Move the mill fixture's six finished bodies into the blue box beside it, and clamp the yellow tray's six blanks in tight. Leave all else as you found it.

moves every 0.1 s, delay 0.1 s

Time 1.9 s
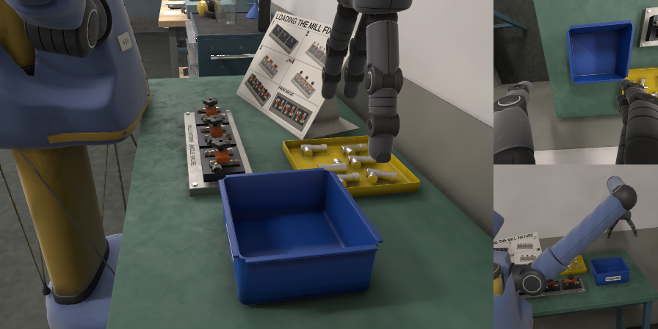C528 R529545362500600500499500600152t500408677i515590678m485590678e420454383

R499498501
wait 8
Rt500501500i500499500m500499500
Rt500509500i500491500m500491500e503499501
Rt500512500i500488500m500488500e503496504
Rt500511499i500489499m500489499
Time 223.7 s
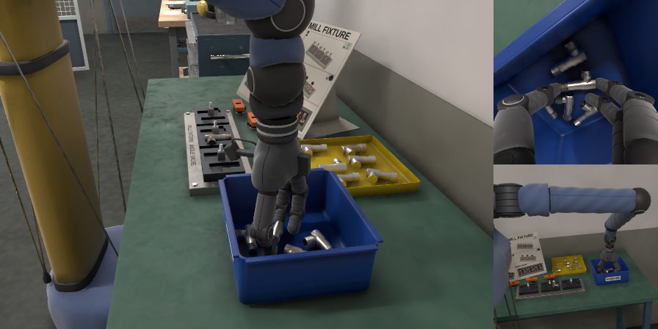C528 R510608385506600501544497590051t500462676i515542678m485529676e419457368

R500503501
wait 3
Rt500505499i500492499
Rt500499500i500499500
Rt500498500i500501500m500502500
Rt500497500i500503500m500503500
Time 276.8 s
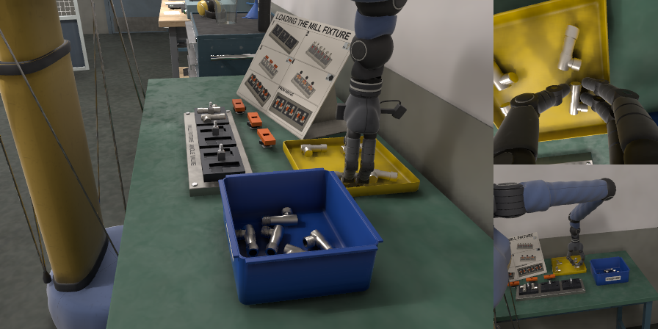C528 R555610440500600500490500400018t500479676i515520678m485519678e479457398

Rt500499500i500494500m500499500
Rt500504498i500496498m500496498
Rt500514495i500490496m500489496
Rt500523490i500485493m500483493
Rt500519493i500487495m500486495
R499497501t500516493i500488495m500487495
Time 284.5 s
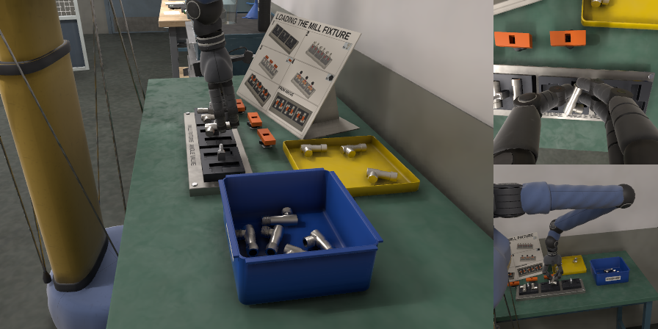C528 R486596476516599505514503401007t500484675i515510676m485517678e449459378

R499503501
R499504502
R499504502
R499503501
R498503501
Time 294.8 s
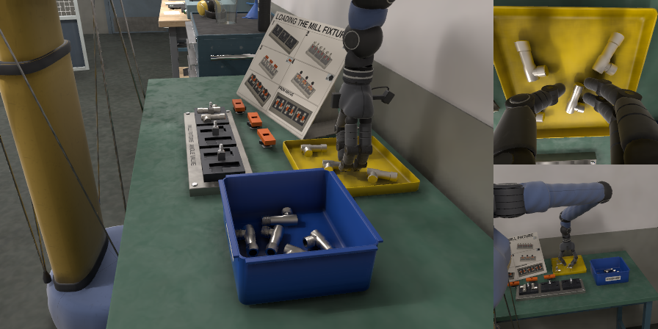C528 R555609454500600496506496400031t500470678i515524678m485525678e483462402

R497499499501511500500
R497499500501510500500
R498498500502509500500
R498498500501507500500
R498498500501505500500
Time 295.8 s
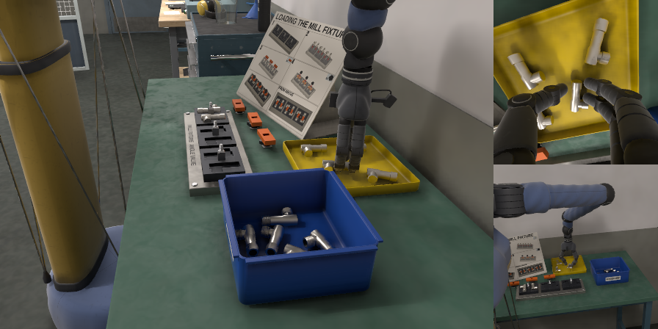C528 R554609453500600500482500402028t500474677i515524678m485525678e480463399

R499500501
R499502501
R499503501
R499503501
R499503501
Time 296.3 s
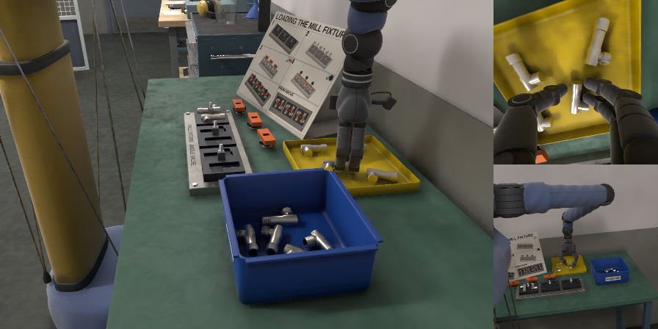C528 R554610453500600500482500402028t500474677i515524678m485525678e480464399

R499503501
R499498501
Ri500501500
hold
hold
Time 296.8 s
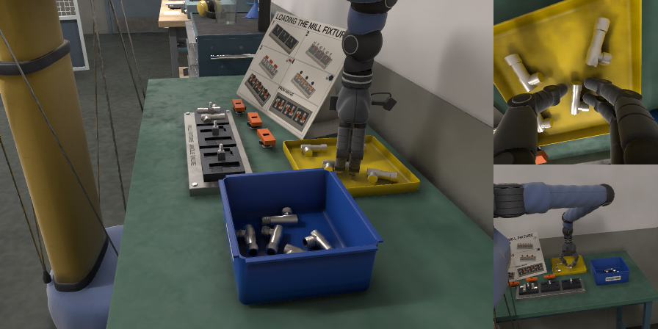C528 R554610453500600500482500402028t500474676i515524678m485525678e480464399

hold
hold
Rt500505500i500496500m500496500
hold
Rt500505500i500496500m500496500
Rt500505500i500496500m500496500
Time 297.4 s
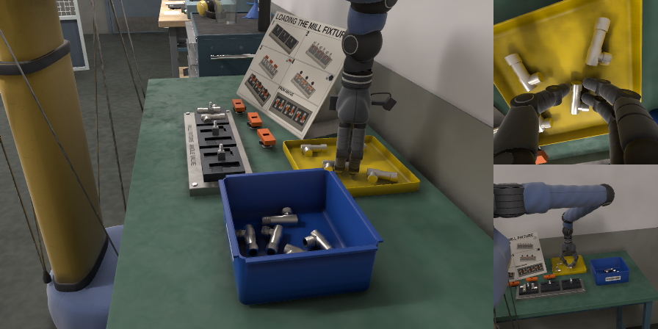C528 R554610453500600500482500402020t500478676i515521678m485521678e480464399

Rt500505500i500496500m500496500
Rt500501500i500501500m500499500
Rt500508497i500494498m500494498
Rt500517492i500487495m500487495
Rt500523489i500482493m500482493
hold
Rt500522490i500482493m500482493
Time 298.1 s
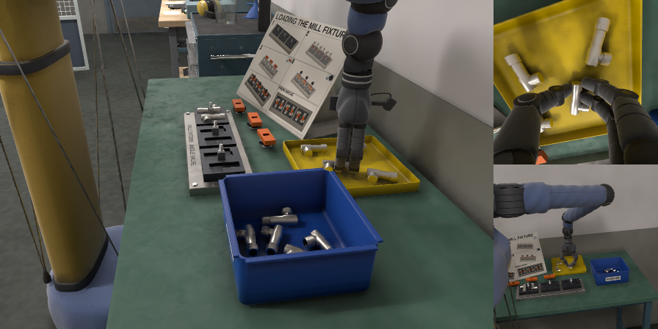C528 R554610453500600500482500402013t500483676i515519677m485519678e480464399

hold
hold
hold
R499497501
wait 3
R499489501
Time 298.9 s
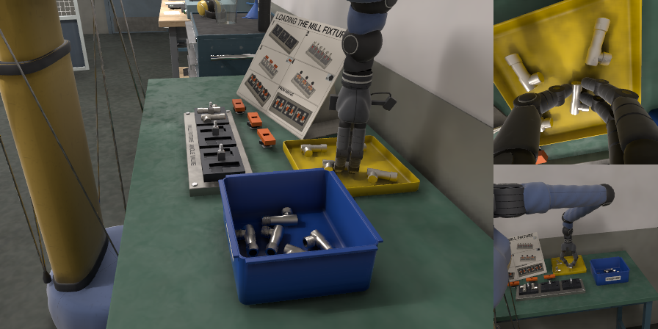C528 R554610453500600500482500402013t500483676i515519677m485519678e480464399

R498480501
R493474503
R484474506499498500500
R469480511499496499500
R456485516499494497500
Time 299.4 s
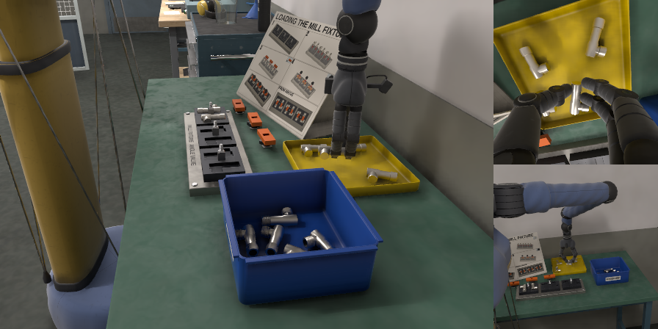C528 R550600455501600499484499401013t500483676i515519677m485519678e477460396

R448488518498493497500
R446488519498492497500e479494484
R446489519499492497500
R446489520499492497500
R446489519499493497500
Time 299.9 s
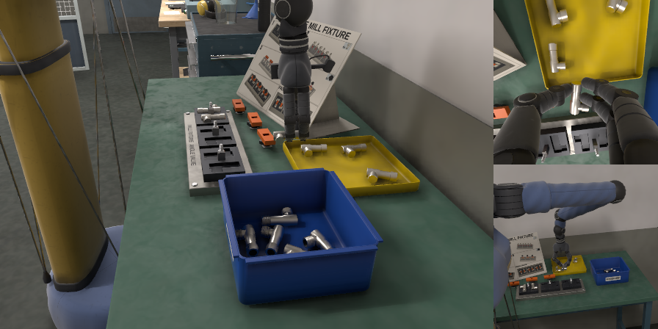C528 R523595464509600497497497400013t500483676i515519677m485519678e465457387

R446489519499493497500
R446488519499492497500e482499489
R447489519499492497500e485499491
R450490518499493498500e487503493
R456493516499494498500e489505493
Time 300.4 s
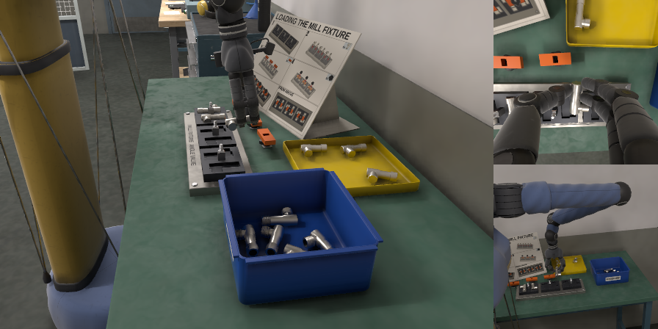C528 R495590473516599497511495401013t500483676i515519677m485519678e456458382

R471502511500496499500e492505496
R486510505
R496510502
R499506501500500500500
R499502501
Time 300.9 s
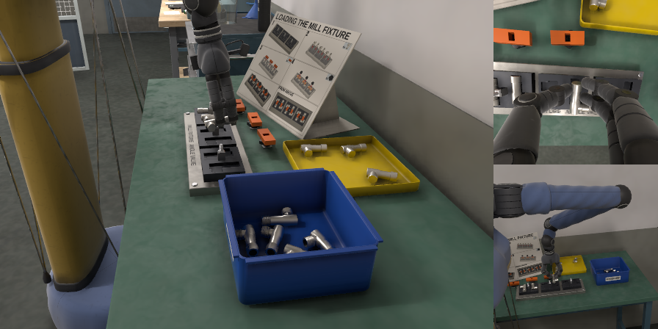C528 R485593477518598497516494401013t500483676i515519677m485519678e455461382

hold
hold
hold
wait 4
R499499502
hold
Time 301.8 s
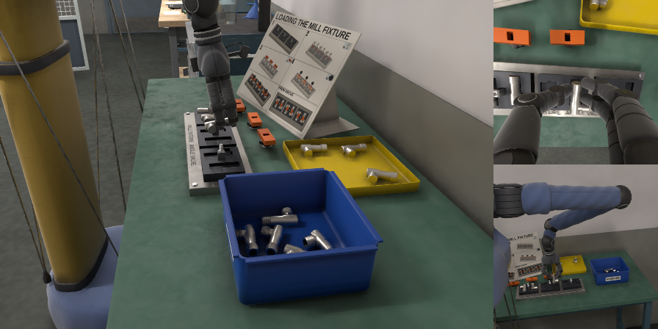C528 R485593477518598497516494401013t500483676i515519677m485519678e455462382

hold
hold
R499499501
R499501501498499501500
R499502502497499501500
R500503503497499501500
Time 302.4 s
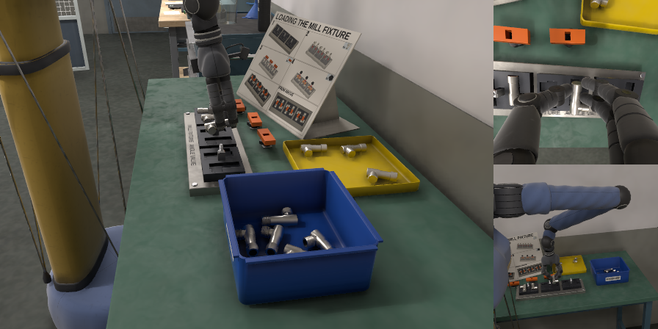C528 R485594477517598496517493402013t500483676i515519677m485519678e456462382

R499503502498500501500
R499503501498500501500
R498503501
R498503501
R499503501
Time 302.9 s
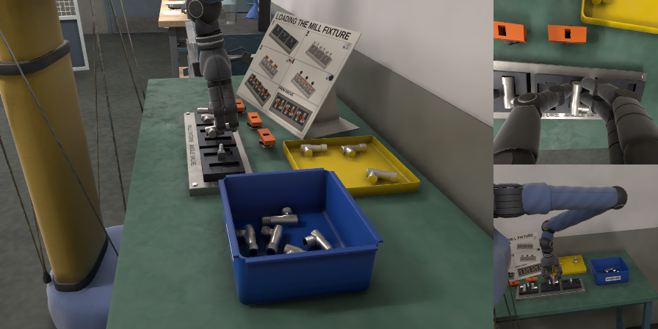C528 R485597477516598493517490402013t500483676i515519677m485519678e461464385

R499503501
R499503501
R499503501
R499503502
R499503502
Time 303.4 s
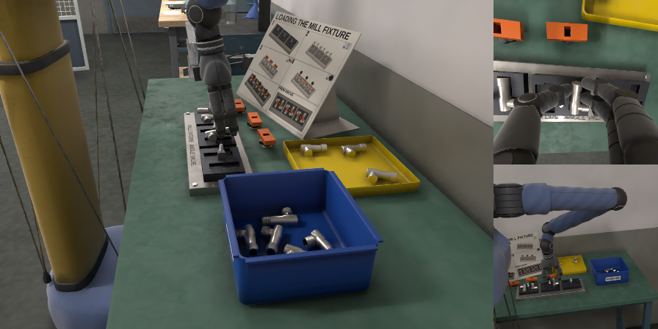C528 R486600477516598493517490402013t500483676i515519677m485519678e461465386

R499503501
R499503501
R499498501t500521491i500481493m500481492
hold
hold
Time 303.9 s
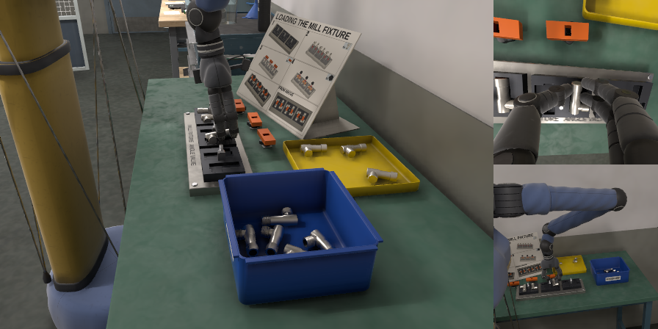C528 R486601477516598493517491402013t500483676i515519678m485519678e461466386

hold
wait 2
R497498501
R496498501
hold
R498498501
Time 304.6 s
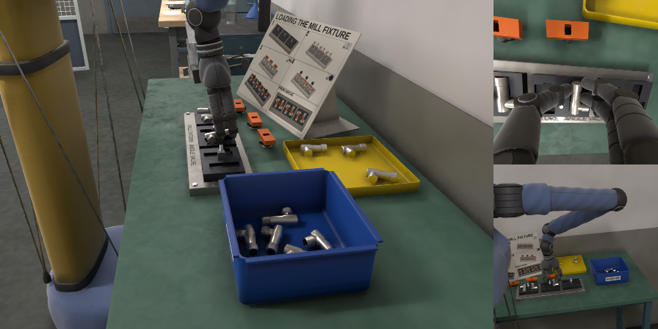C528 R485601477516598493517490402013t500483676i515519678m485519678e461466386

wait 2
R499499501t500516493i500486494m500486494
Rt500505498i500495498m500495498
Rt500499500i500501500m500501500
R499497501t500498500i500502500m500502500
R499490501t500497500i500503500m500503500
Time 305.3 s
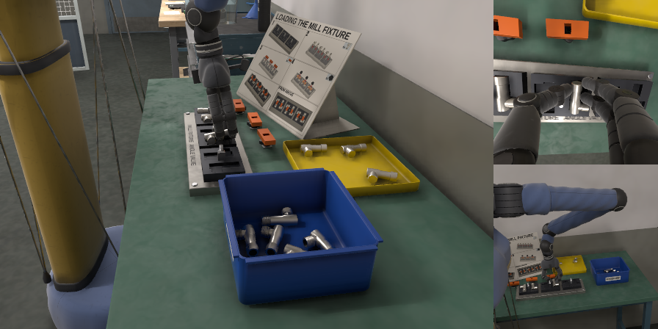C528 R485601477516598493517490402015t500482676i515520678m485520678e461466386

R500483501t500496500i500503500m500503500
R507481501t500495500i500502500m500502500
R516484500500499501500t500495500i500502500m500503500
R532492500501499502500t500489500i500509500m500510500
R546500498501498503500t500490500i500509500m500509500e510492506
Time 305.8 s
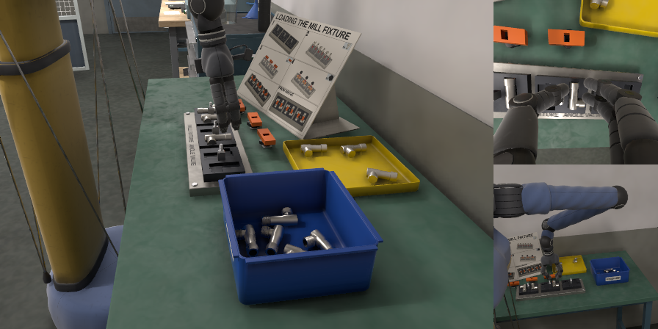C528 R488594477516599494518491402025t500476676i515524678m485524678e460463385

R554505498501498504500e516493508
R557505498501497503500e517497511
R556504498501497503500e518497511
R555504498501498503500e521497514
R556504498501498503500
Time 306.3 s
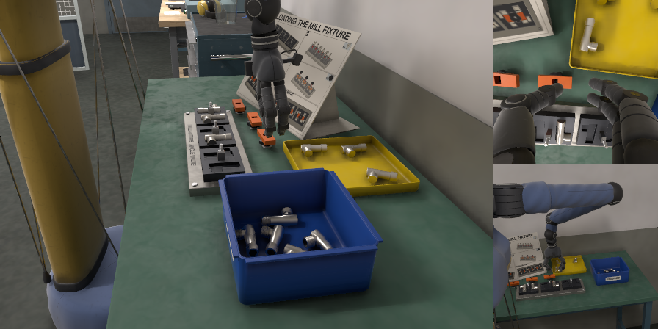C528 R516597475509599496522494403044t500466676i515532678m485532678e470460391

R556504498501497502500
R555505497501497502500
R555505497501498503500
R553504498501498503500
R549503498500498502500e526502526
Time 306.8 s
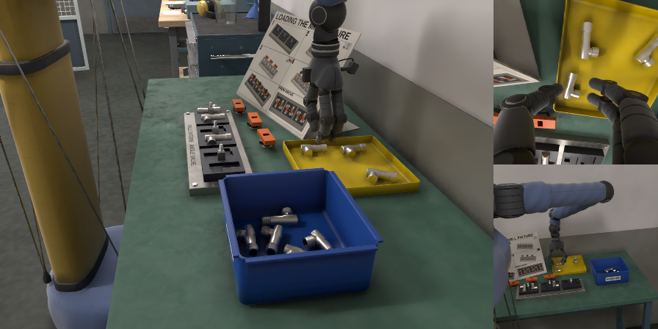C528 R545600473503600499527498404044t500466676i515533678m485533678e483461401

R537503499500498501500e520501521
R525501500
R512500499
R506498500
R502498500500500500500
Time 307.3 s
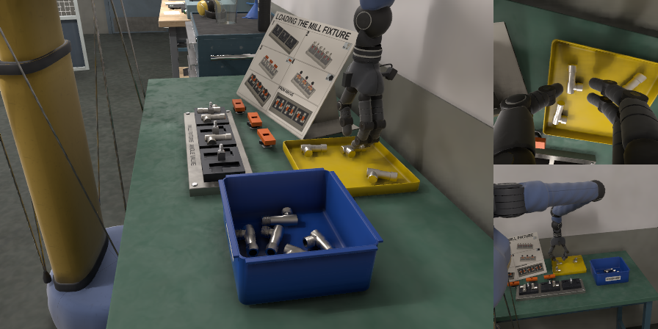C528 R563602472499600500529500404044t500466676i515533678m485533678e492461411

R500499501
hold
hold
R499498501
hold
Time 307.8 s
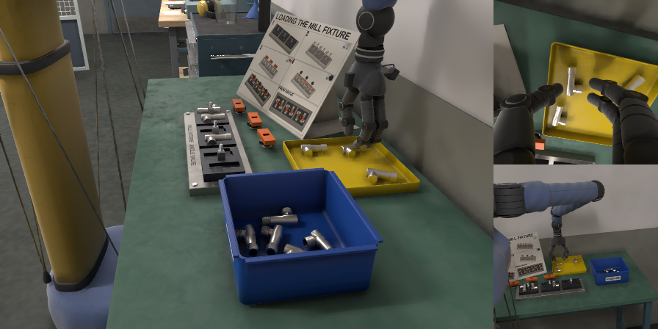C528 R564602472499600500529500404044t500466676i515533678m485533678e493461411

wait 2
R503498505t500503500i500496500m500496500
R507498508500502499500t500504500i500495500m500495500
R508498510m500495500
R506498508500502500500t500504500i500495500m500495500
R504497506t500504500i500496500m500496500
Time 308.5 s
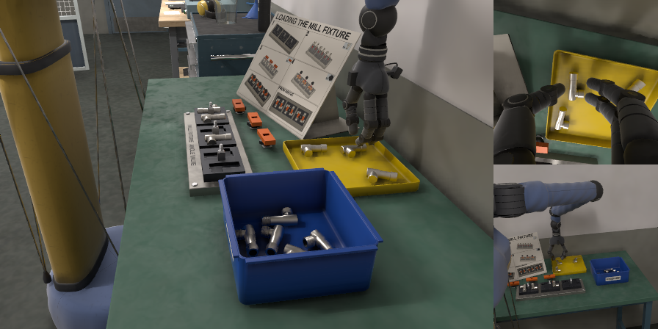C528 R567602475500600500527500404035t500470676i515528678m485528678e494462413

R502498504
R501498503m500498500
Rt500506499i500495499m500495499
R499498501t500501500i500499500m500499500
Rt500504499i500496499m500497499
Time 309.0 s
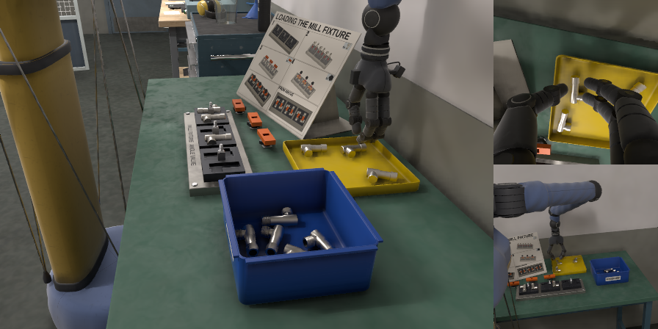C528 R568602476500600500526500404024t500476676i515523677m485522678e496462415

Rt500498501i500502501m500502501
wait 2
R499499501i500501500m500501500
R499501501499499500500
R499503501499498500500
R499504501500498499500
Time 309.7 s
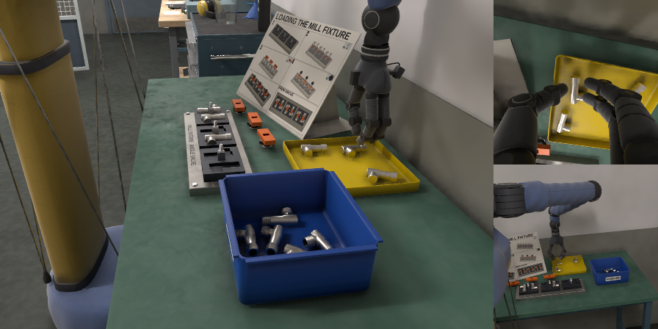C528 R568603476500600500527500404027t500474677i515524678m485524678e496462415

R499504501
R499504500
R499504501
R499504501
R499504501
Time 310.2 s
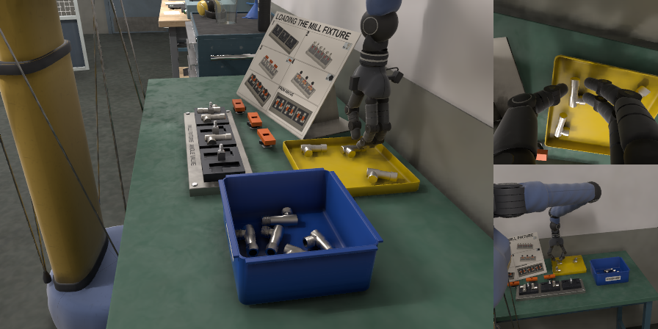C528 R569605476500600500529500404027t500474677i515524678m485524678e496464416

R499504501
R499504501
R499504501
R499503501
R499503501
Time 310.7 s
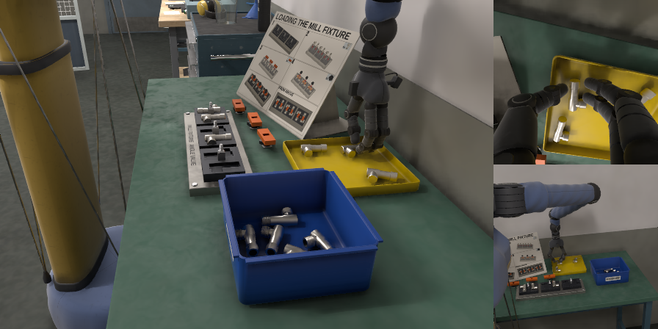C528 R569609476500600500529500404027t500474677i515524678m485524678e496466416

R499503501
R498504501
R498504501
R499498501
hold
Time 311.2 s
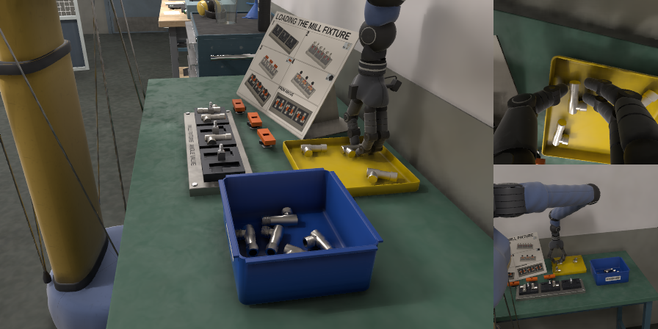C528 R569610476501600500529500404027t500474676i515524678m485524678e497467417

hold
hold
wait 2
Rt500502500i500498500m500498500
Rt500505500i500495500m500495500
Rm500495500
